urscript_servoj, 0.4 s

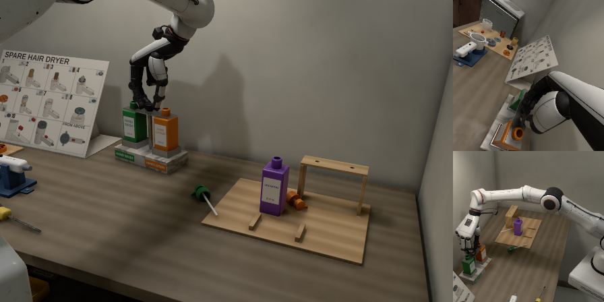R joints -20 58 47 13 87 -118, 697 371 1000, -1 0 -100, -20 98 0, 20, tips 20 45 176, 34 86 178, 9 86 178, -14 57 90, -30 56 81. Torso joints 583. Base. Camera 61 -552 1306, 67 65 -37, 71 -71 4
servoj([-0.3404, 1.0044, 0.8273, 0.2301, 1.5250, -2.0616])
rq_move(218)
set_thumb([0.020, 0.045, 0.176])
set_index([0.034, 0.086, 0.178])
set_middle([0.009, 0.086, 0.178])
set_ring([-0.014, 0.057, 0.090])
set_little([-0.030, 0.056, 0.081])
set_torso([0.583])
set_base([0.000, 0.000, 0.0000])

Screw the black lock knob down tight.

servoj([-0.3671, 0.7493, 1.2714, 0.4556, 0.9332, -1.5366])
rq_move(246)
set_thumb([0.022, 0.055, 0.174])
set_index([0.033, 0.080, 0.177])
set_middle([0.008, 0.082, 0.177])
set_ring([-0.014, 0.058, 0.083])
set_little([-0.030, 0.058, 0.076])
